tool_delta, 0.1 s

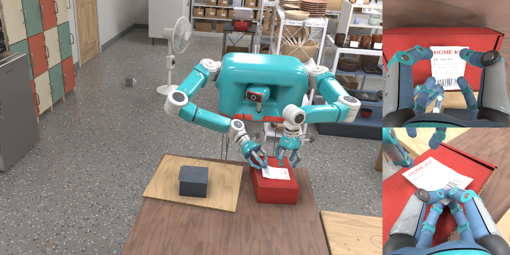R 346 842 1348, 54 45 -71, -75 64 -17, 1, tips 0 -7 122, 6 0 122, 0 7 122, -6 0 122. L 431 800 1324, 2 100 0, 69 -1 -72, 55, tips 0 34 123, 34 0 123, 0 -34 123, -34 0 123. Base. Camera 940, 2 45 90, 100 -4 0

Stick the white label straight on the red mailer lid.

R501500500500500500499t501512493i483498489m502487493r513497492 L488488502499500500501i500500500m500500500r500500500 B500500500
